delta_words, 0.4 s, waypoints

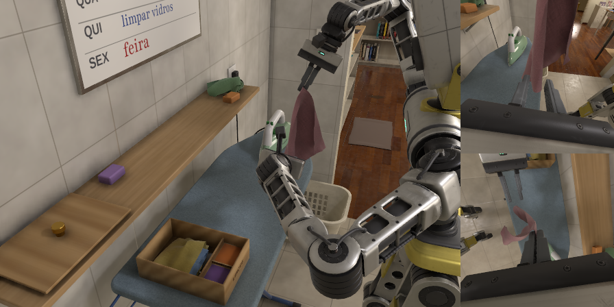R 198 378 1019, -43 90 -8, -85 -38 36, 2. L 152 551 922, 31 37 88, 91 14 -38, 28. Base. Camera 1653, -1 50 87, 100 2 0

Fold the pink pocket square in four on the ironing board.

R right 0 tipaway 0 open 2 L left 7 up 7 near 20 tipaway 2 tipright 1
